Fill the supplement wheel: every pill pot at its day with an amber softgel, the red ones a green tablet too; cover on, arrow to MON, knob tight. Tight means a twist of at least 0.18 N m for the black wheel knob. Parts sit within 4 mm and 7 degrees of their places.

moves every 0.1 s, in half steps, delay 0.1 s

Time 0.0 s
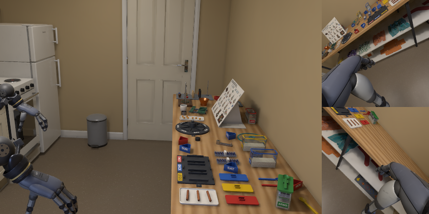C517 R429631425500600500598500518096t515488623i521606624m504606625r487607622l472604602e369627364 L344642601500600500402500482096t515512623i521394624m504394625r487393622l472396602e266652600

hold
R500496500 L500496500
R500488500e500488500 L500488500e500488500
R500478500e500478500 L500478500e497476499
R500468500e500468500 L499466498e498466501
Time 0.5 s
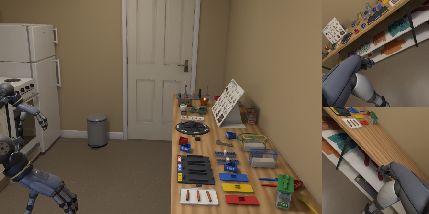C517 R429629426500600500598500518096t515488623i521606624m504606625r487607622l472604602e369626364 L344640601500600500402500482096t515512623i521394624m504394625r487393622l472396602e267651600

R499458498e500460500 L499458498e505462502
R500450500e501452502 L500450500e510458503
R500448500e501452502 L501448502e508454504
R498452501e501454502 L500450500e504454500
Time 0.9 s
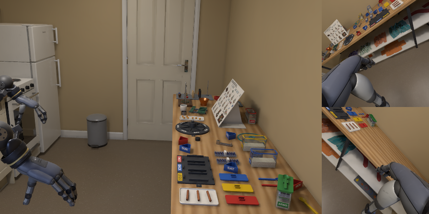C517 R429619425500600500598500518096t515488623i521606624m504606625r487607622l472604602e369618364 L344630601500600500402500482096t515512623i521394624m504394625r487393622l472396602e268643600

R500456500e500456500 L500456500e502456499
R500458500e500458500 L500458500e500458500
R500458500e500458500 L500458500e500458500
R500458500e500458500 L500456500e500458500
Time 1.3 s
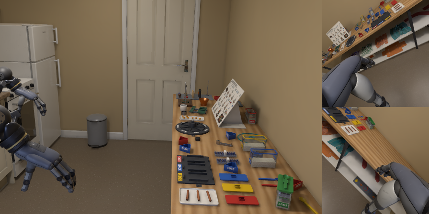C517 R429609425500600500598500518096t515488623i521606624m504606625r487607622l472604602e370608365 L344620601500600500402500482096t515512623i521394624m504394625r487393622l472396602e268633600

R500456500e500458500 L500456500e502458499
R500460500e499460498 L500460500e500460500
R500460500e499460498 L500460500e498460501
R499458498e500458500 L500456500e500458500
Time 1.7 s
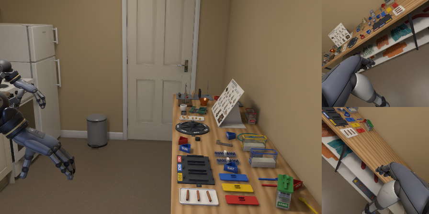C517 R429600426500600500598500518096t515488623i521606624m504606625r487607622l472604602e370599365 L344611601500600500402500482096t515512623i521394624m504394625r487393622l472396602e268624600

R499458498e500458500 L499458498e502458499
R500460500e500460500 L499462498e500460500
R500460500e500460500 L500460500e500460500
R500462500e499460498 L500462500e497460499
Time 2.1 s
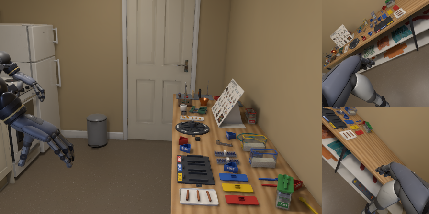C517 R429591425500600500598500518096t515488623i521606624m504606625r487607622l472604602e369590365 L344602601500600500402500482096t515512623i521394624m504394625r487393622l472396602e268615600

R500460500e500458500 L500460500e500458500
R500460500e500460500 L500460500e498458501
R500466500e500464496 L500466500e492460496
R500480500e500474494 L500478500e488468496
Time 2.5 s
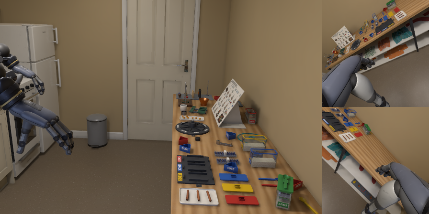C517 R429583426500600500598500518096t515488623i521606624m504606625r487607622l472604602e369581365 L344594601500600500402500482096t515512623i521394624m504394625r487393622l472396602e268606600

R500490500 L500490500e490484497
hold
hold
R500498500
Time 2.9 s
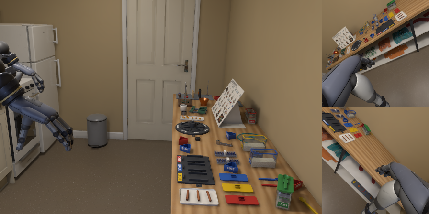C517 R429581425500600500598500518096t515488623i521606624m504606625r487607622l472604602e369577364 L344592601500600500402500482096t515512623i521394624m504394625r487393622l472396602e266601600

hold
L499498498
L503502497
L513512495496498501500e510510505
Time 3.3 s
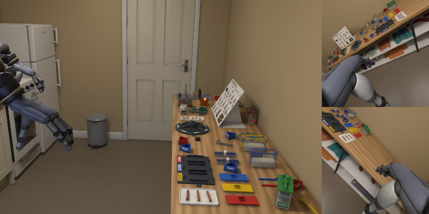C517 R429581425500600500598500518096t515488623i521606624m504606625r487607622l472604602e369577364 L344592601500600500402500482096t515512623i521394624m504394625r487393622l472396602e266601600

R500500500 L527526488493496503500e525518510
L544540479491496504500e537526514
L559550465489496504500e549530516
L573556449489496504500
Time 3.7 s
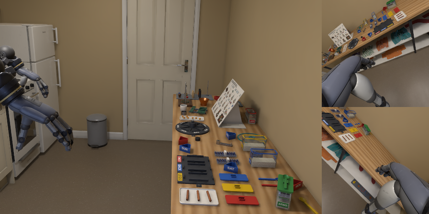C517 R429581425500600500598500518096t515488623i521606624m504606625r487607622l472604602e369577364 L351598598498600494402497479096t515512623i521394624m504394625r487393622l472396602e271605601

L583558430489498504500e578534514
Re497498499 L588556411491498505500e592528510
L590550393e600518505
Re497498499 L586540376501500502500e607504496
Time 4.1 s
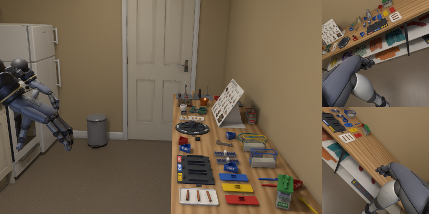C517 R429581426500600500598500518096t515488623i521606624m504606625r487607622l472604602e369577364 L368611582494599487403492478096t515512623i521394624m504394625r487393622l472396602e287612604

Re498498501 L575536369504502500500e603492489
L557530374507504497500e595484481
L545524381509504495500e588476478
L531520394511504494500e576470476
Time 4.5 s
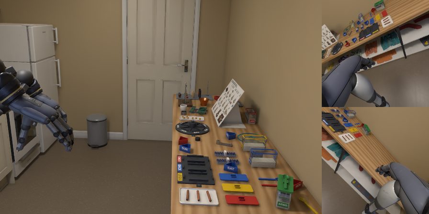C517 R429581425500600500598500518096t515488623i521606624m504606625r487607622l472604602e369577364 L384618554494599491402493479096t515512623i521394624m504394625r487393622l472396602e310611602

L519516409510504492500e563468474
L511514427508504493500e549476477
L507510450507502495500e536482482
L504506471e521484488
